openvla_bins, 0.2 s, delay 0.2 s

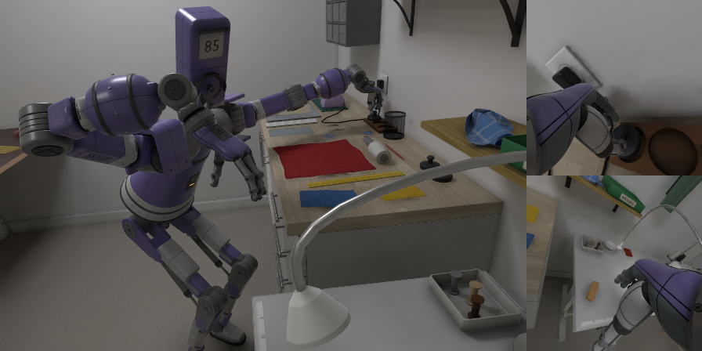R -55 23 763, 8 91 40, 86 14 -49, 96, tips 15 -12 123, 21 106 124, 4 106 125, -13 107 122. L 514 -305 1674, 19 85 49, -74 45 -50, 33, tips 15 -23 124, 21 -71 125, 4 -71 125, -13 -72 122. Base. Camera 1368, -8 -91 -40

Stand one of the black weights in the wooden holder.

128 128 128 128 128 128 255 128 128 128 128 128 128 128 128 128 128 128 128 129 133 130 128 128 128 88 128 129 128 128 127 128 128 128 128 128 128 128 128 128 128
